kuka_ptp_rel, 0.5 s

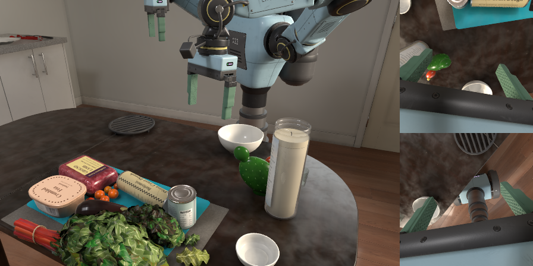R joints 122 9 -94 78 121 -98 69, 421 2 354, 0 0 -100, 0 -100 0, 110. L joints -25 125 20 95 119 -76 32, 430 446 247, 7 2 -100, 28 -96 0, 110. Torso joints 187. Camera 704 1031 483, -36 -83 -43, -92 40 0

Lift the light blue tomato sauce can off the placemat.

R: PTP_REL {A1 0.02, A2 0.02, A3 0.01, A4 0.06, A5 0.01, A6 0.01, A7 0.04}
L: PTP_REL {A1 -20.81, A2 4.81, A3 3.24, A4 -18.68, A5 1.75, A6 11.45, A7 2.47}
